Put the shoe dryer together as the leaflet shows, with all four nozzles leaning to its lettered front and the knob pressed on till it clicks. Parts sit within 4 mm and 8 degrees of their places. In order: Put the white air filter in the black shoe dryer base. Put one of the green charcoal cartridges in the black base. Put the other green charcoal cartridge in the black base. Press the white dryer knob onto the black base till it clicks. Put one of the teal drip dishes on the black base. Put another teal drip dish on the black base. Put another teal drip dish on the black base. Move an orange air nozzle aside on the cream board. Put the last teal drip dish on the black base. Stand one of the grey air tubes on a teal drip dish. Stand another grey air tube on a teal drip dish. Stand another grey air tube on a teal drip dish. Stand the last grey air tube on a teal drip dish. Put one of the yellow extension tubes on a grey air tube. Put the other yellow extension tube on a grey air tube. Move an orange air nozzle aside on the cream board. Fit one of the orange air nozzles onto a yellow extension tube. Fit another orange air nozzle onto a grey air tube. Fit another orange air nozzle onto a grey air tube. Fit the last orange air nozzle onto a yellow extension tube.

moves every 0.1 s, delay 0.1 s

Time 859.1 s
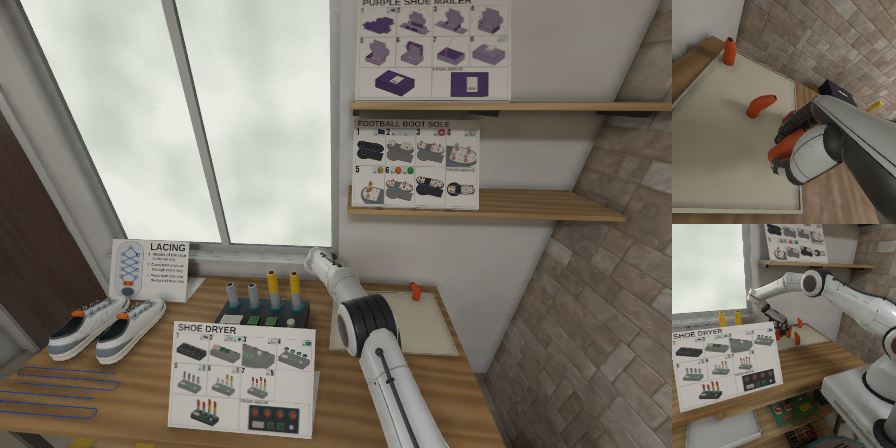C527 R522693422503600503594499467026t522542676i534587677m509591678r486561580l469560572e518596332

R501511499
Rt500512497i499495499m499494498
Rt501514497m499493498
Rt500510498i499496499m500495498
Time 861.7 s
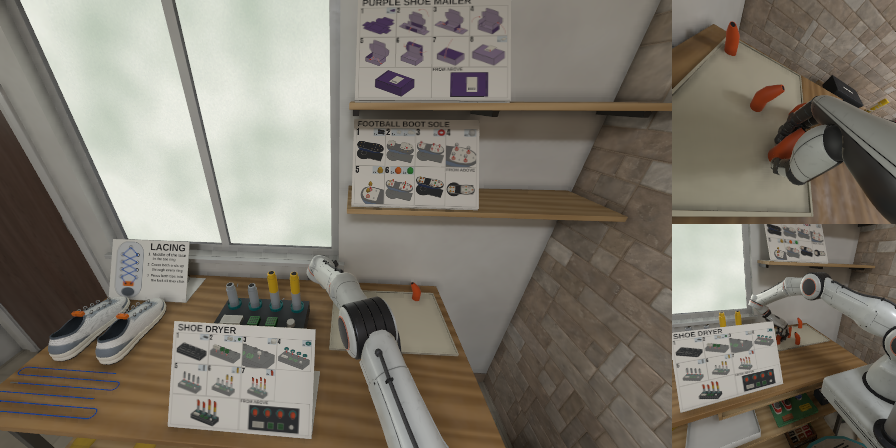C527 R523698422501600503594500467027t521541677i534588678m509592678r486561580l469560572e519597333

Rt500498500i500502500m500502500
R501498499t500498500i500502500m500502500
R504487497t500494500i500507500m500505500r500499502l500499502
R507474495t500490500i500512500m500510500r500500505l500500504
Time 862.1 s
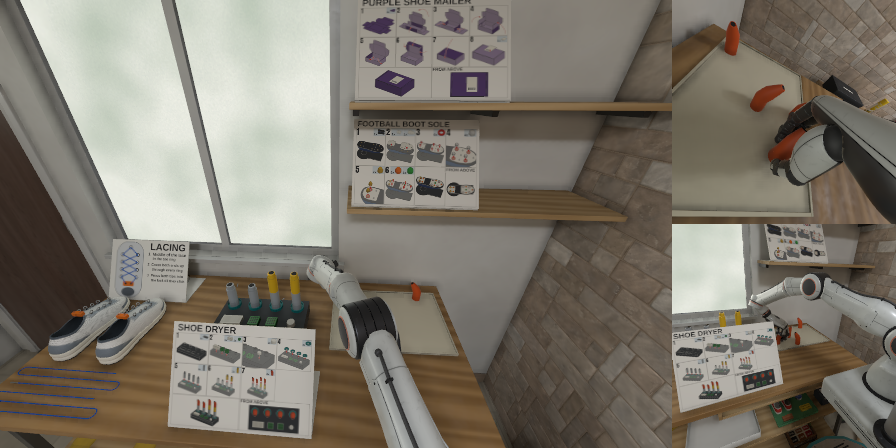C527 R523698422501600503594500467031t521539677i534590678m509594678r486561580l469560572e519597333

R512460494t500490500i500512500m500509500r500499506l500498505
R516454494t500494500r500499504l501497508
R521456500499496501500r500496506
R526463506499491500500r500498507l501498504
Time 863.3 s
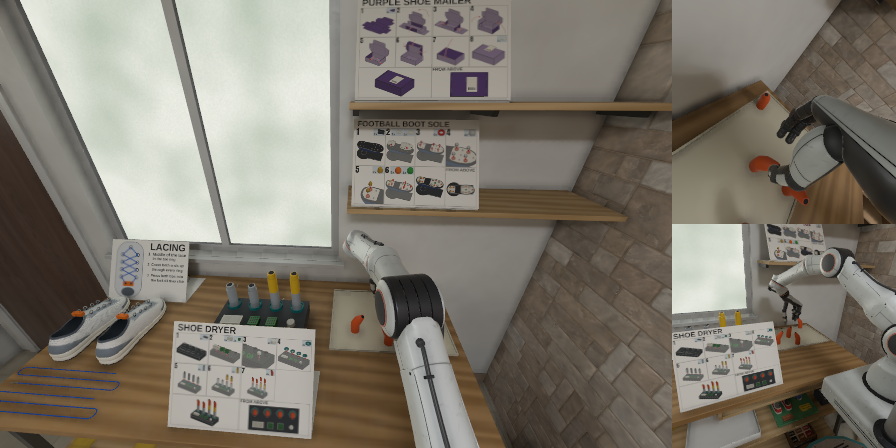C527 R557672440500600500596500526055t521528677i534604678m509604678r486557594l470556584e538577328

R538500529502476500500
R538500530502476500500
R538500530502476500500
R537500529502477500500
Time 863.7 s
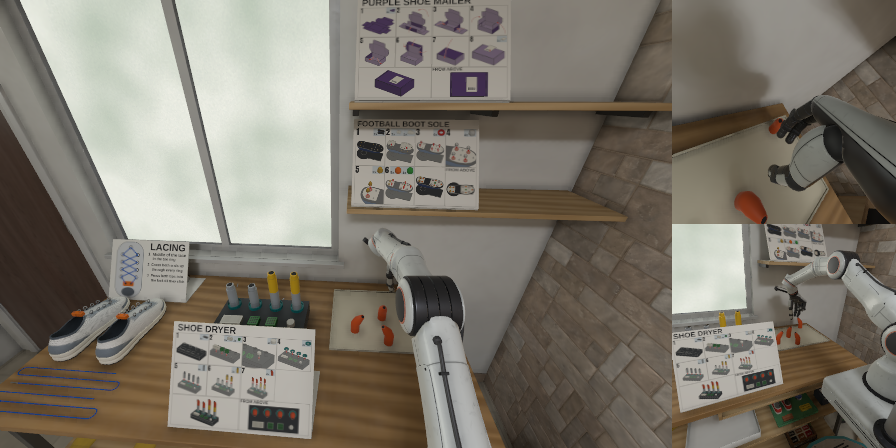C527 R573673452500600498581502559055t521528677i534604678m509604678r486557594l470556584e548581330

R537500528502481500500
R532502524503487500500
R523506518503493500500
R513508510502497501500
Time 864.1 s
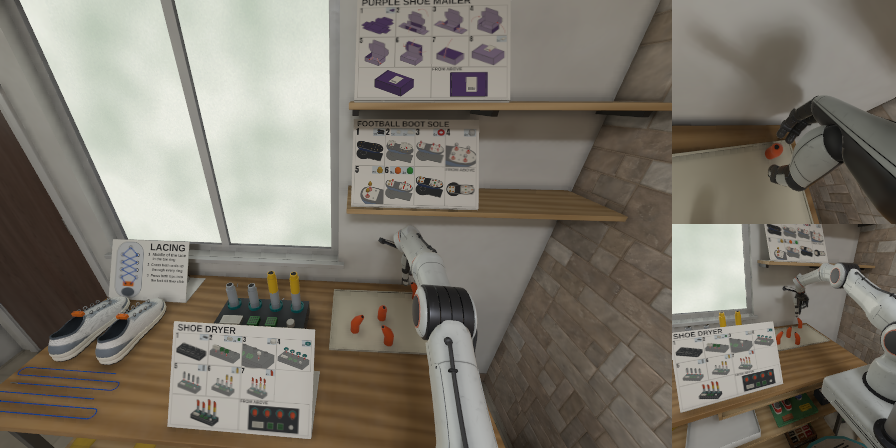C527 R586673463500600498564502577055t521528677i534604678m509604678r486557594l470556584e555590334

R504505504
R501501501
hold
hold
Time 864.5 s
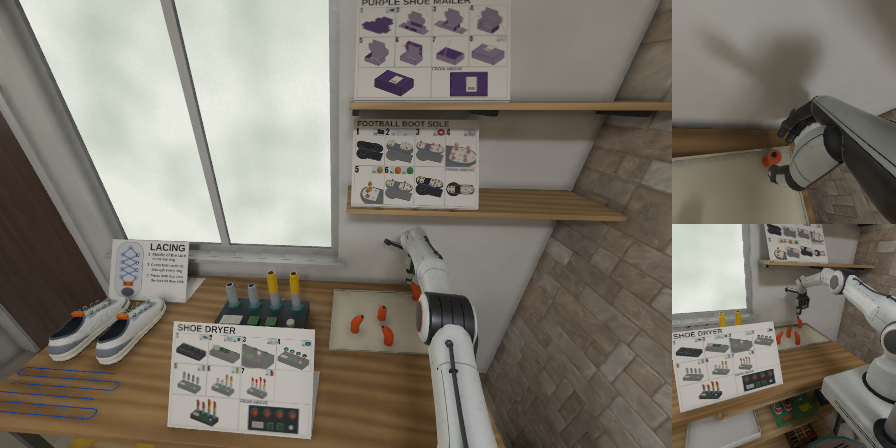C527 R589676466499600499562501579055t521528677i534604678m509604678r486557594l470556584e558595336

hold
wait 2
R499499499
hold
hold
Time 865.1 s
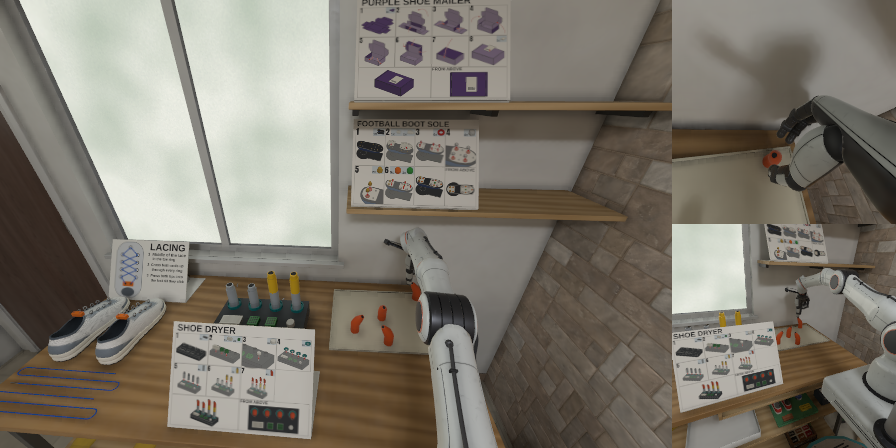C527 R589676466499600499562501578055t521528677i534604678m509604678r486557594l470556584e558595336

hold
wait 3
R503507499
R506518499
R509529499500501500500
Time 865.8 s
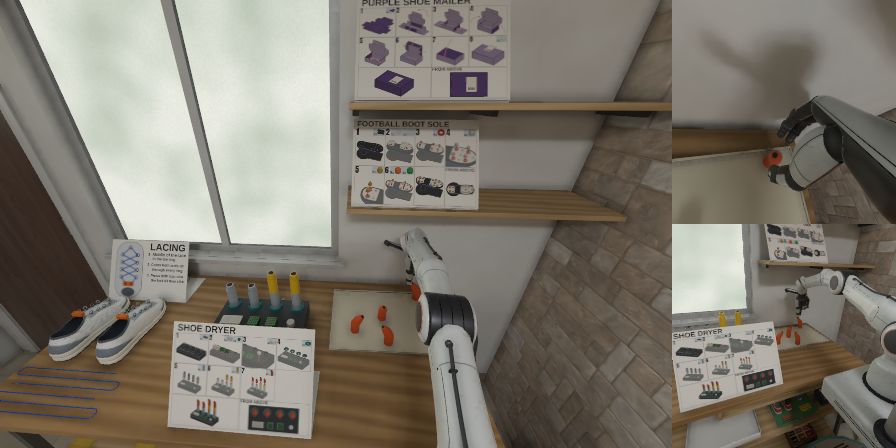C527 R590678466499600499562501579055t521528677i534604678m509604678r486557594l470556584e558595336

R511534499
R511535499
R510531498
R508523499
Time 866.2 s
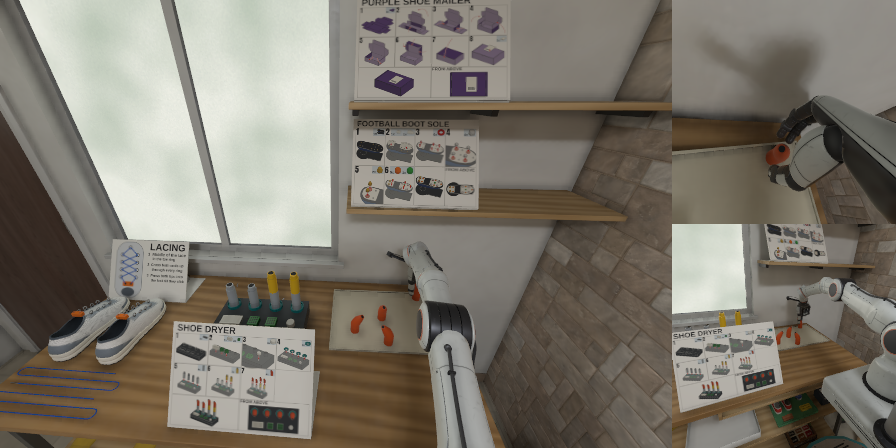C527 R594693466499600499563501578055t521528677i534604678m509604678r486557594l470556584e560604338

R506516499
R503508499
hold
hold
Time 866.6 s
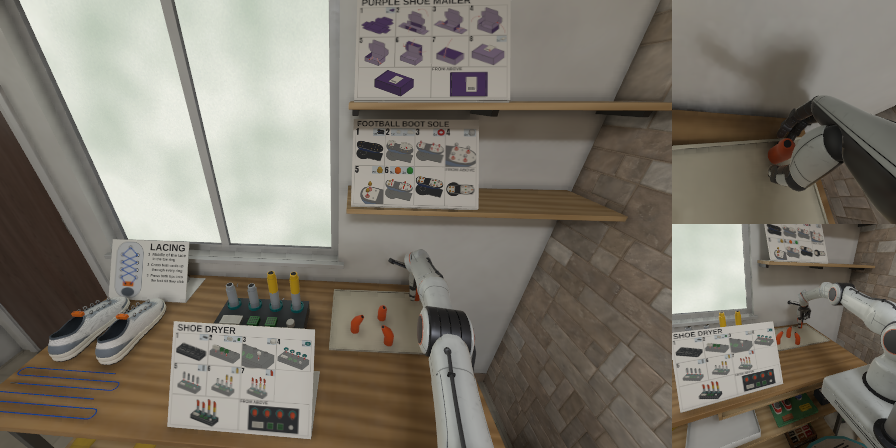C527 R596699466499600499563501578055t521528677i534604678m509604678r486557594l470556584e561608338

hold
Rt500504500i499497500m500497500
Rt500506500i499495500m500495500
Ri500495500m500495500
Rt500505500i500495500m500495500
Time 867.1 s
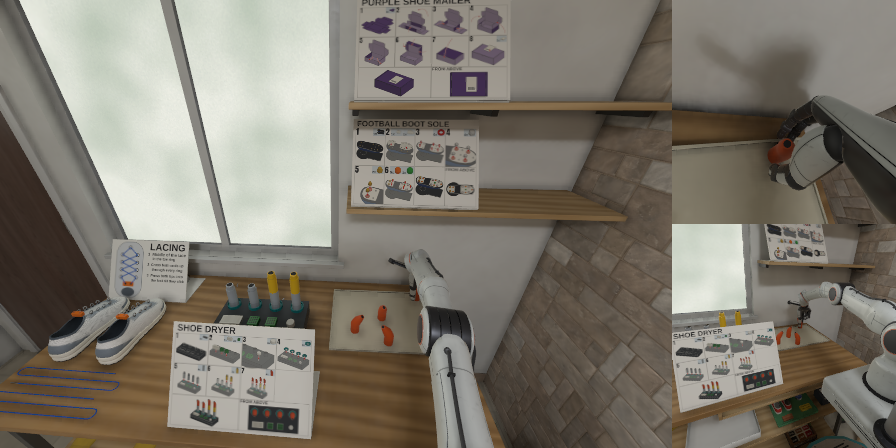C527 R596699466499600499563501578049t521531677i533601678m509602678r486557594l470556584e561608338

Rt500504500i500495500m500495500
Rt500504500i500495500m500495500
Rt500505500i500495500m500495500
Rt500505500i500495500m500495500
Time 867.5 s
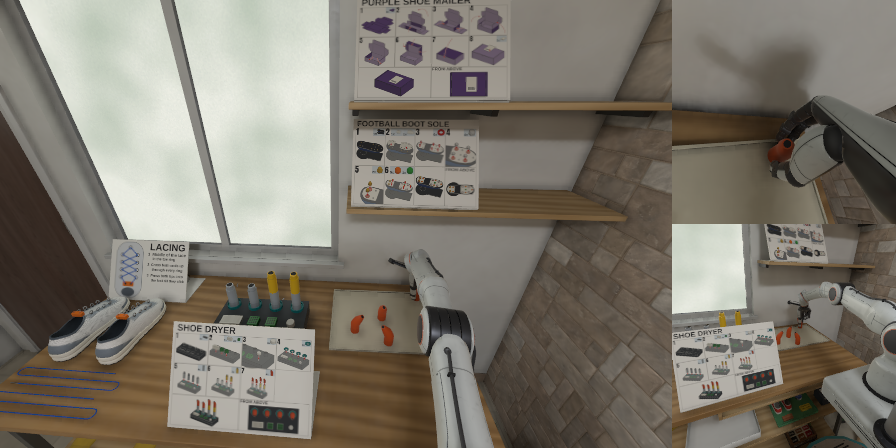C527 R596699466499600499563501578037t521537677i534595678m509595678r486557594l470556584e561608338

Rt500505500i500495500m500494500
Rt500500499i500495500m500499500
Rt500500499i500495500m500500499
Rt500508498i500498499m500496498r500500499
